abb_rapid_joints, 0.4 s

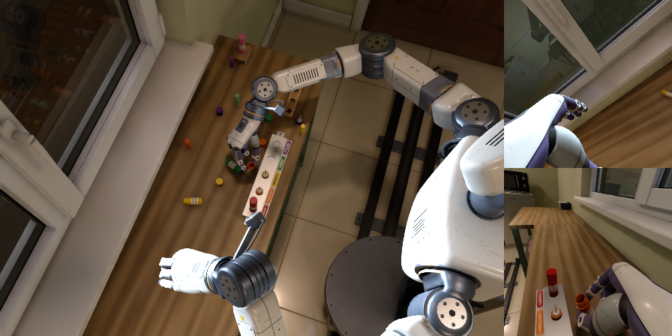R joints 66 39 -77 76 124 -53 -29, 571 -80 849, -36 43 -83, 59 79 15, 8, tips 15 31 124, 15 61 126, 7 45 63, -10 42 56, -22 41 51. L joints 95 59 -56 104 76 -100 39, 539 307 1171, 0 0 -100, -100 0 0, 96, tips 15 12 123, 21 -106 124, 4 -106 125, -13 -107 122, -28 -104 102. Torso joints 641. Base. Camera 380 467 2144, 13 -38 -92, -94 -33 1
T_ROB_R: MoveAbsJ [65.8,39.2,-77.2,76.4,123.8,-52.7,-29.1], vmax, fine, tool0;
T_ROB_R: g_MoveTo 7.5;
T_ROB_R: Set_thumb [15.2,30.7,124.4];
T_ROB_R: Set_index [15.3,61.4,125.7];
T_ROB_R: Set_middle [6.8,45.0,63.0];
T_ROB_R: Set_ring [-9.7,41.9,56.2];
T_ROB_R: Set_little [-21.6,41.0,51.3];
T_ROB_L: MoveAbsJ [95.5,58.6,-55.8,103.8,76.0,-100.0,39.3], vmax, fine, tool0;
T_ROB_L: g_MoveTo 96.0;
T_ROB_L: Set_thumb [15.1,12.0,123.1];
T_ROB_L: Set_index [21.1,-105.7,124.2];
T_ROB_L: Set_middle [4.0,-106.2,125.3];
T_ROB_L: Set_ring [-12.5,-106.9,121.5];
T_ROB_L: Set_little [-28.1,-104.4,102.2];
Set_torso [641.3];
Set_base [0.0,0.0,0.0];

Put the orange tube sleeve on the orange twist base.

T_ROB_R: MoveAbsJ [62.4,40.5,-77.4,81.1,130.4,-48.8,-12.8], vmax, fine, tool0;
T_ROB_R: g_MoveTo 0.0;
T_ROB_R: Set_thumb [16.1,39.9,122.2];
T_ROB_R: Set_index [16.5,52.5,123.2];
T_ROB_R: Set_middle [6.7,45.1,63.0];
T_ROB_R: Set_ring [-9.8,41.7,56.5];
T_ROB_R: Set_little [-21.3,41.0,51.4];
T_ROB_L: MoveAbsJ [95.4,58.6,-55.8,103.9,76.0,-99.9,39.3], vmax, fine, tool0;
Set_torso [642.2];
Set_base [0.0,0.1,0.0];
